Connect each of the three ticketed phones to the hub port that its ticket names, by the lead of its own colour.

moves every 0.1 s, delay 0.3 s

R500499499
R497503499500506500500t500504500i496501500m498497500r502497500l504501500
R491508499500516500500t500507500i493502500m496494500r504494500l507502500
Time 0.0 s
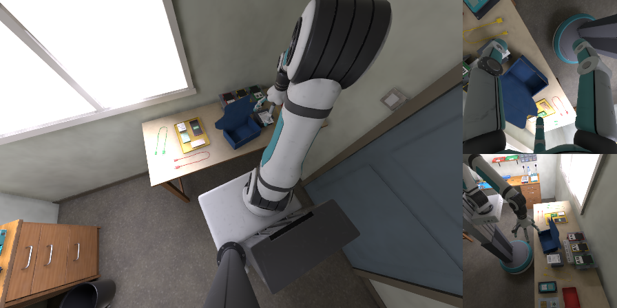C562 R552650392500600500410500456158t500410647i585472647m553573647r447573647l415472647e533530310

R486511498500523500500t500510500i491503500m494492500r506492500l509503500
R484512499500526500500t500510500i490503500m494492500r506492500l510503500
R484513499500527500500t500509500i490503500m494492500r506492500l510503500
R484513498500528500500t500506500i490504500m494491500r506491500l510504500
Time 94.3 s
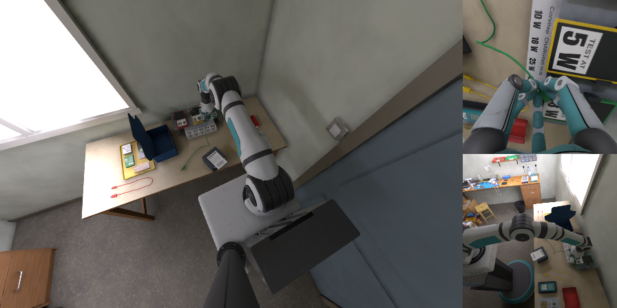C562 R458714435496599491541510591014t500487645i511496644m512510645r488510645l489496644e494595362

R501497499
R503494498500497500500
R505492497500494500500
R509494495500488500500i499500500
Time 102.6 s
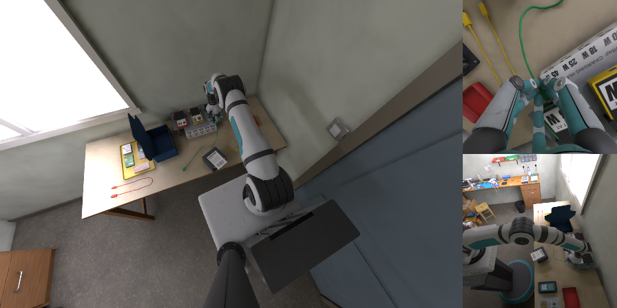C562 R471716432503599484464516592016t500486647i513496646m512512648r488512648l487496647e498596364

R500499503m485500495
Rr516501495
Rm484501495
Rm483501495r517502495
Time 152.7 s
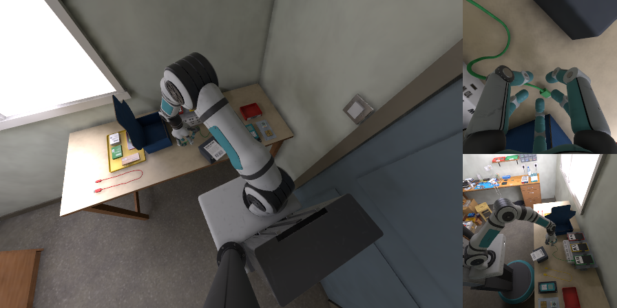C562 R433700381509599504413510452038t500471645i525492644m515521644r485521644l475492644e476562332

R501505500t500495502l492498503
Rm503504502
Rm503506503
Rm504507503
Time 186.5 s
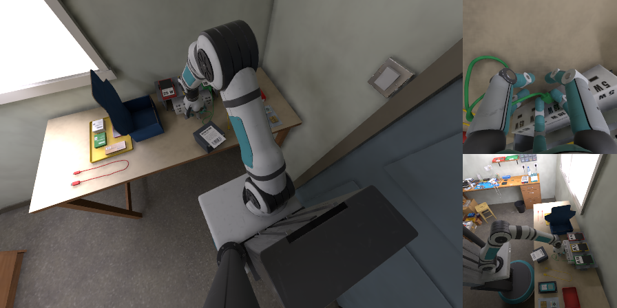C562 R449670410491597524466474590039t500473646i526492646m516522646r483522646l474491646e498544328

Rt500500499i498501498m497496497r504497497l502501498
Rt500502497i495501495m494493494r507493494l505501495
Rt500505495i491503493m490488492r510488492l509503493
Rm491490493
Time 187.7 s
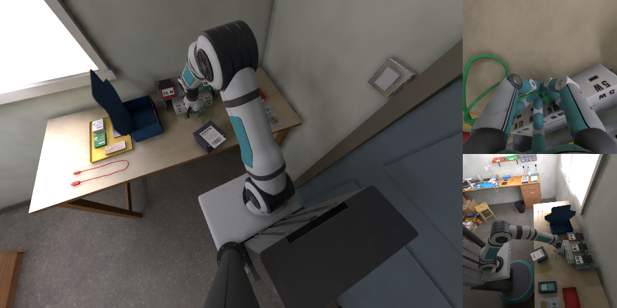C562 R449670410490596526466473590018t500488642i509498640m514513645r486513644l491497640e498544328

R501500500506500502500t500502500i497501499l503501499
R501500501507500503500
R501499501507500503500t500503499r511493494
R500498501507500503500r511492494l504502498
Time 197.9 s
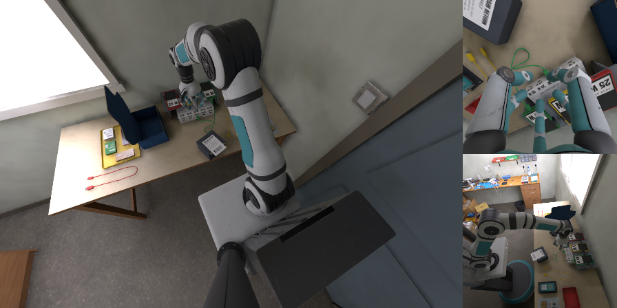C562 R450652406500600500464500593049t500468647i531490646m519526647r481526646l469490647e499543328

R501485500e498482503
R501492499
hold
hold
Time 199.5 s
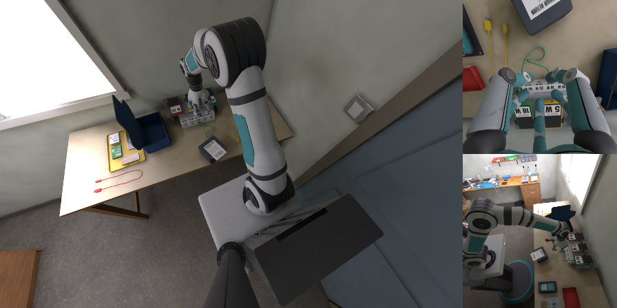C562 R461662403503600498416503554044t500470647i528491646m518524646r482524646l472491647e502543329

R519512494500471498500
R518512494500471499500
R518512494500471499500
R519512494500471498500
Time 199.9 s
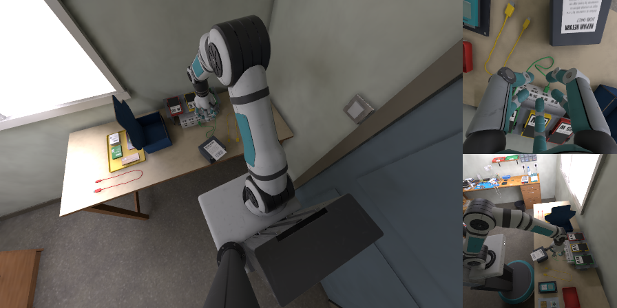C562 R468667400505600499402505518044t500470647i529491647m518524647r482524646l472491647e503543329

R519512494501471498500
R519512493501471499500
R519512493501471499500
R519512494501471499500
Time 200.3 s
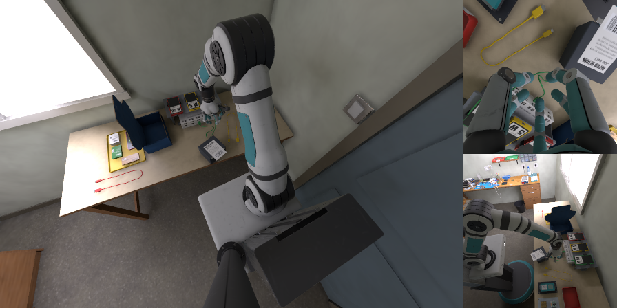C562 R477673398507600502405508470044t500470647i529491647m518524647r482524646l472491647e505542329

R518512494501471498500
R518512494501471499500
R519513493501471499500
R520513493501471499500
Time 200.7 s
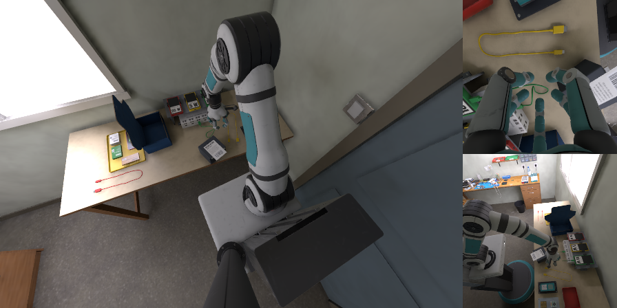C562 R484679396507600507427510433044t500470647i529491647m518524647r482524646l472491647e508541328

R519513494502471499500
R518514494502471500500
R518516494501472500500
R517517494501474500500
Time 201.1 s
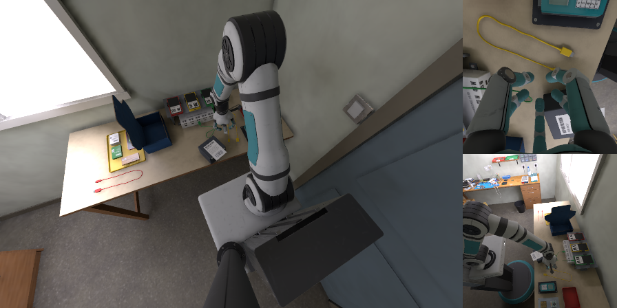C562 R492685393504599511462512408044t500470647i529491647m518524647r482524646l472491647e511541329

R512519496501481500500
R507520497501490500500
R503513499
R501503499500499500500
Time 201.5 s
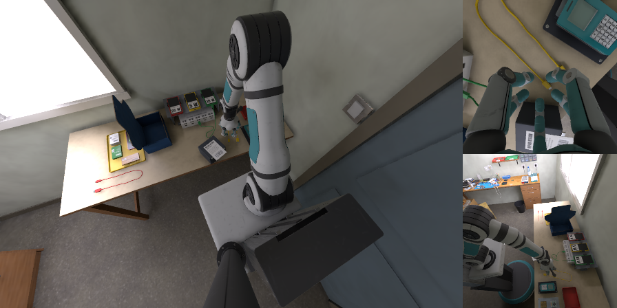C562 R498692391500599514500514401044t500470647i529491647m518524647r482524646l472491647e513543333

hold
hold
hold
R501500500
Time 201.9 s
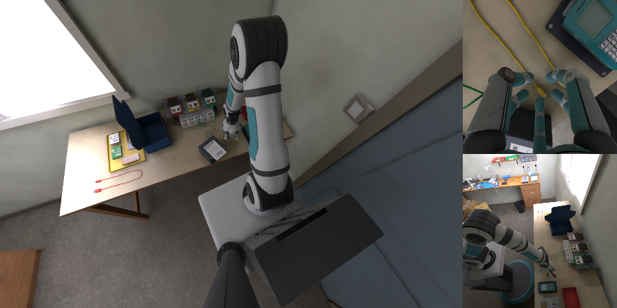C562 R500697390499599514506514401044t500470647i529491647m518524647r482524646l472491647e513545335

hold
hold
hold
R495505500
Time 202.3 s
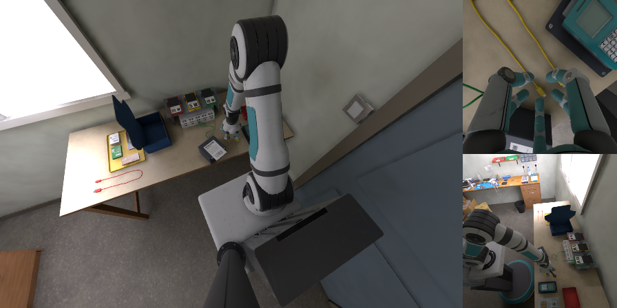C562 R500697391499599514506514401044t500470647i529491647m518524647r482524646l472491647e513545336

R490512501
R490514501
R494513500t500502500i498500500m499498500r501499500l502500500
R498511499501500500500t500505500i495501500m497496500r503496500l504501500
R500510499t500505500
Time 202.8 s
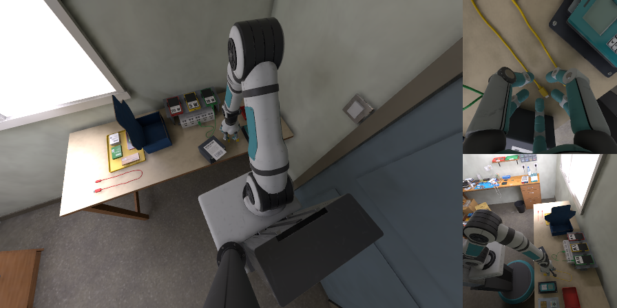C562 R497700391499599514506514401044t500470647i529491647m518524647r482524646l472491647e510548339

R501507499t500503499i495502498m497496498r503497499l505502498
Rt500512495i483506492m490486492r510487493l517505492
Rt500501499i498501499m499499499r501499499l502501499
Rt500506497i492503496m495493496r505493496l508503496
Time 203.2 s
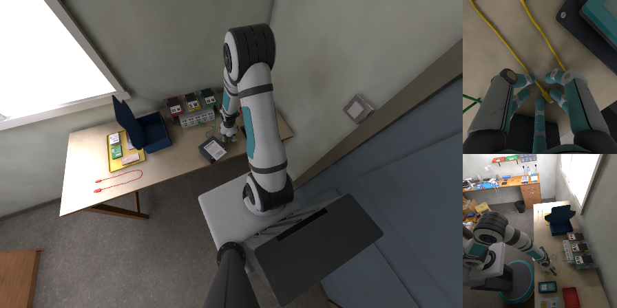C562 R495705391499599514506514401035t500475647i525492647m515521647r485521646l476492647e509551342

Rt500495503i507497504m502507504r498505503l492498504
Ri506498503r499505503
Ri505498504m502507504r498506503l494498504
Rt500502501i499501502m501503501r499503501l502500502
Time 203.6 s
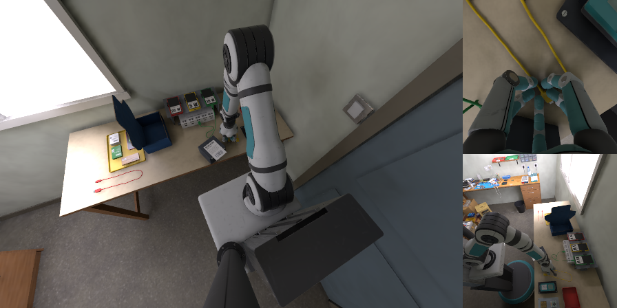C562 R495706391499599514506514401023t500480644i517495643m513514643r487515644l484495643e509551342

Rt500505500i496501500
Rt500506500i494502500l505502500
Rt500506499i494502499l506502499
Rt500505500i495502500l505502499
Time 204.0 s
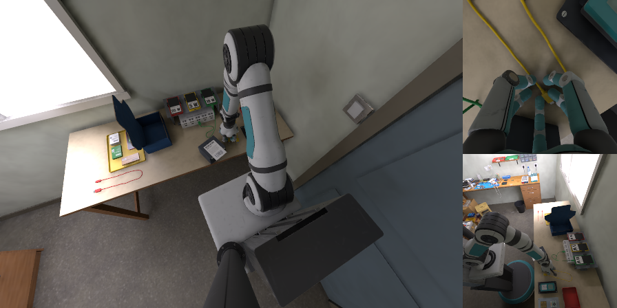C562 R495705391499599514506514401031t500478647i521493647m514519646r485519646l479493647e509551342

Rt500502499i496501498m497497499r503497499l504501498
Rt500504498i494502496m495493497r505494497l507502496
Rt500504498i494502497m495493497r505493497l506502497
Ri496501498
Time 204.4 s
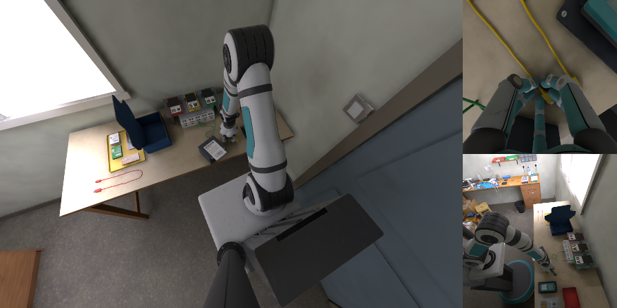C562 R495705391499599514506514401026t500485646i515495647m514519646r485519646l485495646e509551342

hold
Rr504498499
Rm496498499l502500499
hold
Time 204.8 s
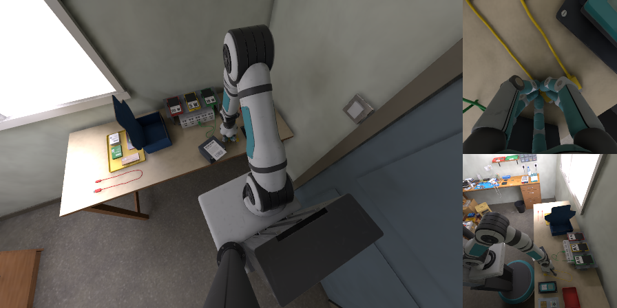C562 R495706391499599514506514401017t500488645i510497644m513513645r487514645l490497644e509551342

hold
Ri498500499
hold
hold
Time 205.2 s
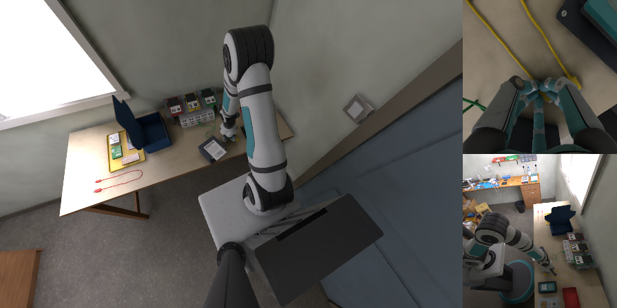C562 R495706391499599514506514401016t500488645i510497644m513513645r487513645l490498644e509551342

Rt500502499
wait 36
R500500499
hold
R501501500
hold
R501501499
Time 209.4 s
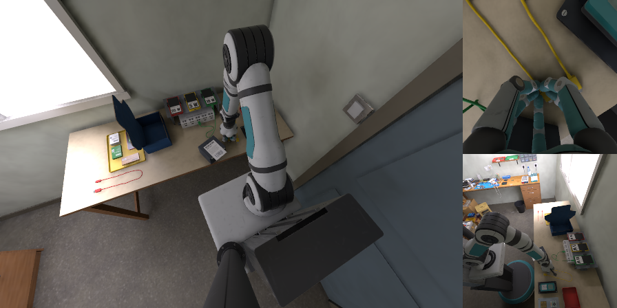C562 R495706391499599514506514401016t500488645i510497644m513513645r487513645l490498644e509551342

R501502499
hold
R501503500r504499499
hold
hold
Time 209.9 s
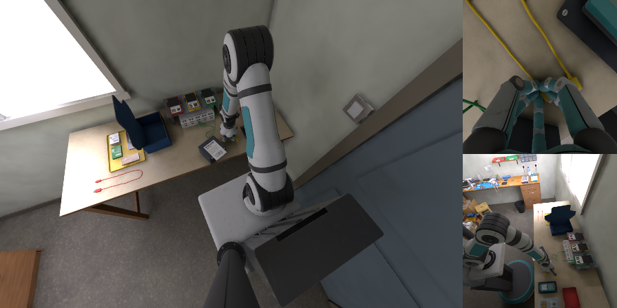C562 R495706391499599515506515401016t500488645i510497644m512512645r487513645l490498644e509551342

R501501500
R501499500
R501498499m496499499
R501496499
R501493499l503500499
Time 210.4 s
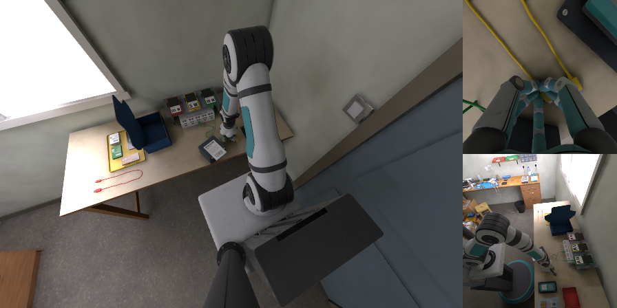C562 R495706391499599514506514401015t500488645i510497644m512512645r487513645l490498644e509551342

R501492499
R501490500
R501488500
R501486499
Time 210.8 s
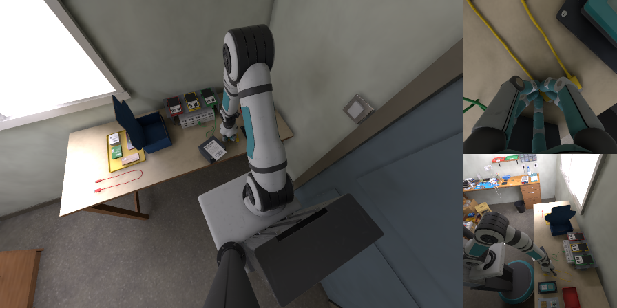C562 R495705391499599514506514401016t500488645i510497644m513512645r487513645l490498644e509550341

R501486499
R501491500
R501496500
Rt500500501i500499500m497501499r503501499l500499500
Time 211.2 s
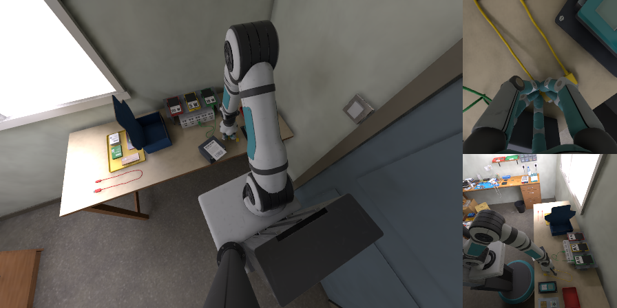C562 R495699391499599515506515401016t500488645i510497644m513512645r487513645l491498644e510546337

Rt500500501
Rt500501500
Rt500501499i499500500
R500499500500501500500
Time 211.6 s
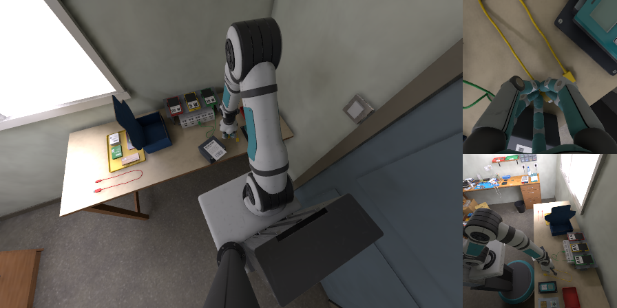C562 R495698391499599514506514401017t500488646i511497644m513513645r487513645l490498644e511546336

R499494503500506500500
R499488507500512500500
R498483510500517500500
R497480512499520500500
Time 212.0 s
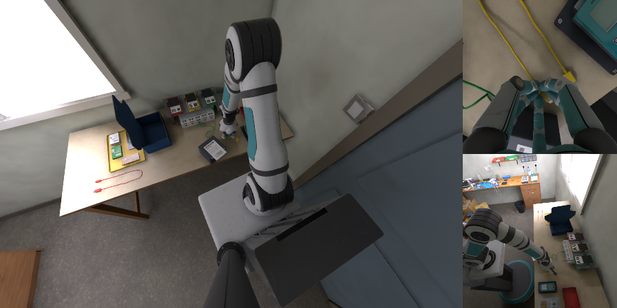C562 R495697392500599514503514401017t500488645i511497644m513513645r487514645l490497644e510546336

R495479514499522500500
R495480514500523500500
R493482514500522500500
R491484514500522501500
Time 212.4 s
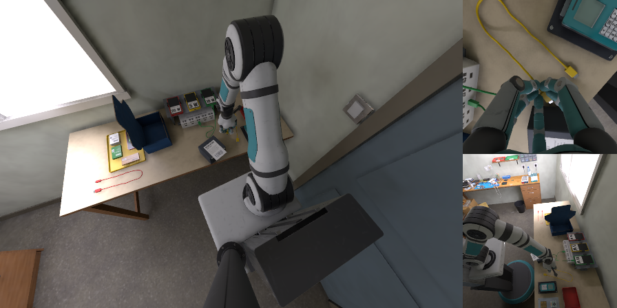C562 R494689397504599513474513404017t500488645i511497644m513513645r487514645l490497644e510544334

R489486514500523501500
R488488514500522500500
R485490514500522500500
R483491515500522500500
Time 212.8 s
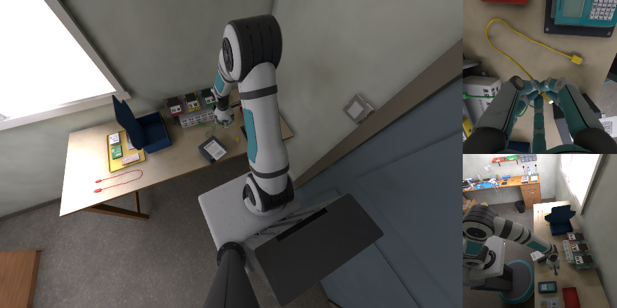C562 R490683403507599511448513416017t500488645i511497644m513513645r487514645l490497644e509543333

R482492515500522501500
R482493514500522501500
R482494514500523501500
R482494515500523501500
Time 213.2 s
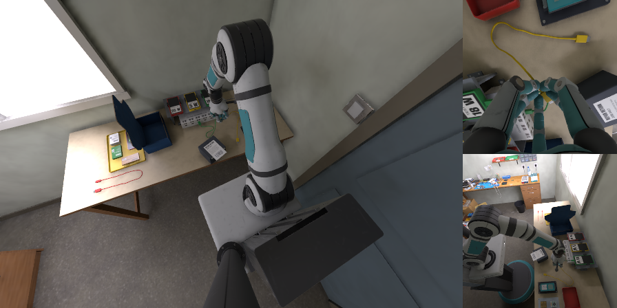C562 R484679409510599508423513438017t500488645i511497644m513513645r487514645l490497644e506546335

R482494515500522501500
R481495515500522501500
R481496515500522500500
R482496515500522500500
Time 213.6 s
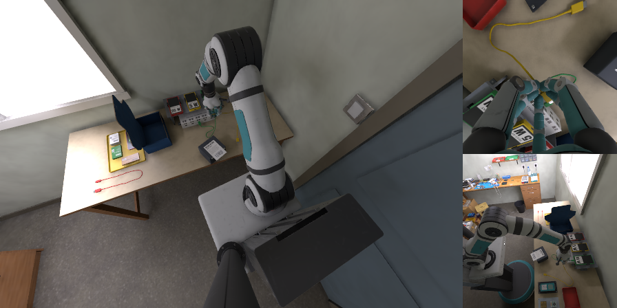C562 R474676416511599504405512471017t500488645i511497644m513513645r487514645l490497644e501552340

R482496515500522501500
R482496515500522501500
R482497515500522501500
R482497514501522501500
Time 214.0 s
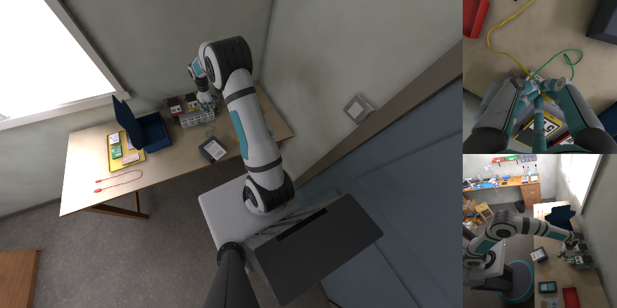C562 R467675422512599500401512499017t500488645i511497644m513513645r487514645l490497644e498557344

R485498512501519501500
R489498509500514501500
R495499505500508500500
hold
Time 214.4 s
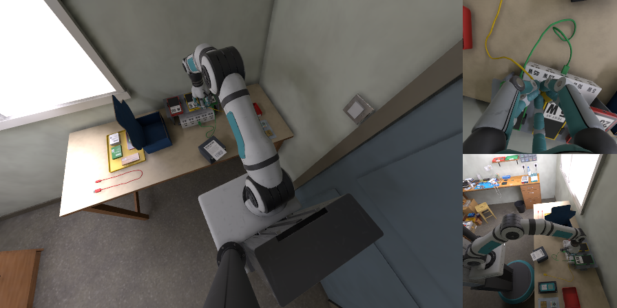C562 R459674428510599497406511532017t500488645i511497644m513513645r487514645l490497644e494565348

hold
hold
hold
R496502502
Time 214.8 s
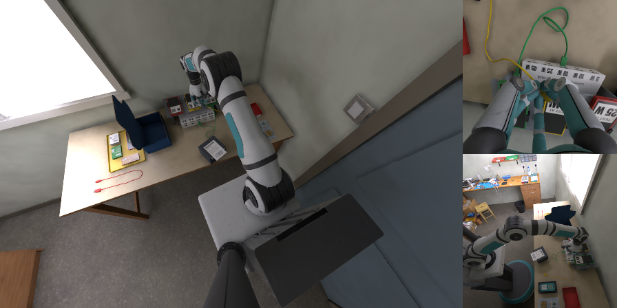C562 R456674430510599496409511541017t500488645i511497644m513513645r487514645l490497644e493569350

R492506504
R490508504
R492508503500500501500
R496507502
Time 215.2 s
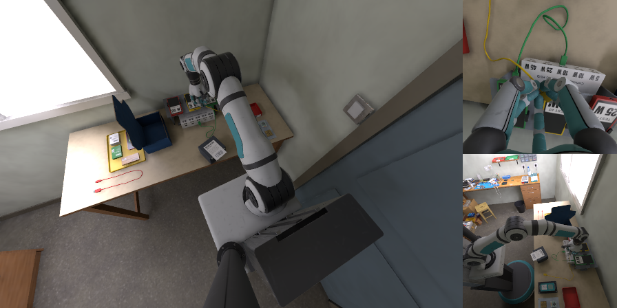C562 R454676431510599496409511541017t500488645i511497644m513513645r487514645l490497644e492572351

R500508500
R501506499t500502499i497500499m495498499r505497499l503500499
R501504499
R501503500
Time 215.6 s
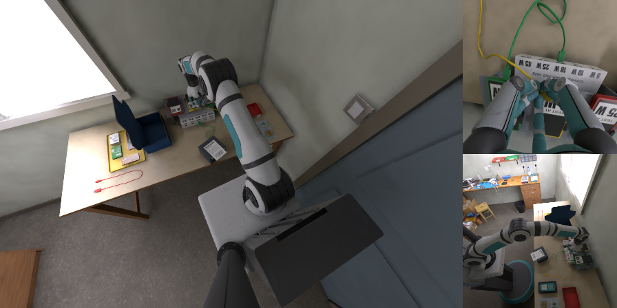C562 R452679432509599496409510541017t500488645i511497644m513513645r487514645l490497644e490575353

R501503500m495498498r505498498l503500499
R502503499t500503499
R502503499
hold
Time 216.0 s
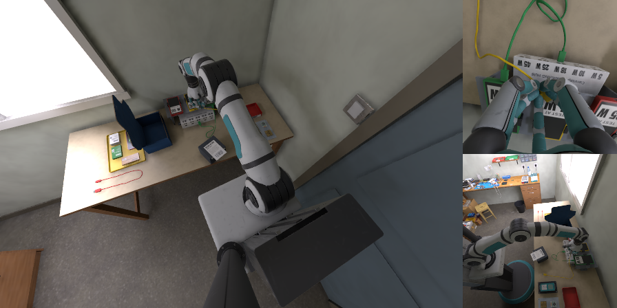C562 R451680433509599496409510541015t500488645i510497644m513512645r487512645l491498644e490576353

Ri497501499
hold
hold
R501500499r505499499
